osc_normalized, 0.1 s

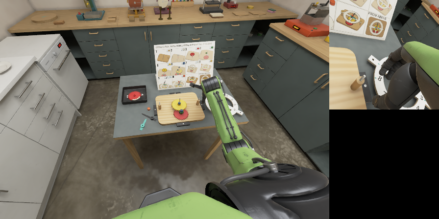R 559 -395 104, 2 -2 -100, 68 -73 3, 40, tips 15 19 124, 24 74 125, 6 75 125, -10 40 66. Base. Camera 122 -20 669, 59 -17 -79, -27 -96 0

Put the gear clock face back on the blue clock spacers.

[0.009, -0.110, -0.043, 0.004, 0.014, -0.073, 0.15, -0.006, 0.010, 0.000, 0.000, 0.000, 0.000, 0.000, 0.000, 0.000, 0.000, 0.000, 0.000, 0.000, 0.000, 0.000]
